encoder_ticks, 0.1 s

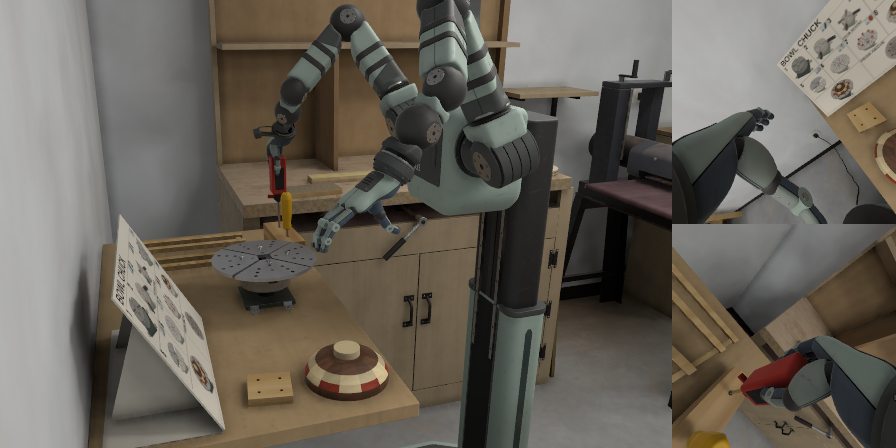R joints 160 29 -8 124 57 -3 48, 359 -480 245, 0 0 -100, 4 -100 0, 36, tips 13 16 105, 17 64 105, 3 65 105, -10 64 102. L joints 159 -13 -51 131 -41 -4 -12, 416 350 319, -1 1 -100, -98 -18 0, 81, tips 13 31 88, 18 -110 90, 4 -111 90, -11 -111 88. Torso joints 819. Base. Camera 734 1201 654, -30 -90 -32, -95 31 1
3868,2378,1953,3462,2694,2014,2592,36,13,16,105,17,64,105,3,65,105,-10,64,102,3854,1899,1469,3543,1579,2007,1914,81,13,31,88,18,-110,90,4,-111,90,-11,-111,88,819,0,0,2048

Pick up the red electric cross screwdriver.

3919,2325,1975,3427,2722,1903,2567,22,15,43,96,17,47,101,4,58,104,-11,61,101,3852,1900,1471,3541,1579,2008,1916,81,13,31,88,18,-111,90,4,-110,91,-11,-111,88,819,0,0,2048
